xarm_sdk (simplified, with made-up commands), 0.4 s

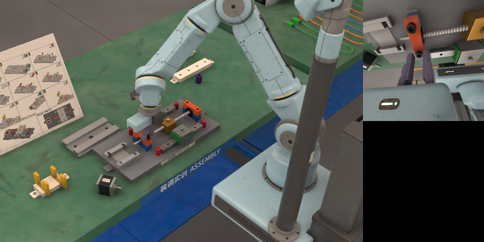R 426 239 80, 0 0 -100, 4 -100 0, 19. Base. Camera -554 1141 1217, 53 -56 -63, -70 -71 4
arm.set_servo_cartesian([425.6, 239.1, 80.0, -179.9, 0.0, 2.5])
arm.set_gripper_position(219)
base.move(0.0, 0.0, 0.0)

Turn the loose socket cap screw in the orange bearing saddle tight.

arm.set_servo_cartesian([429.0, 241.9, 79.9, -179.9, 0.0, 29.6])
arm.set_gripper_position(0)
base.move(0.0, -0.2, 0.0)
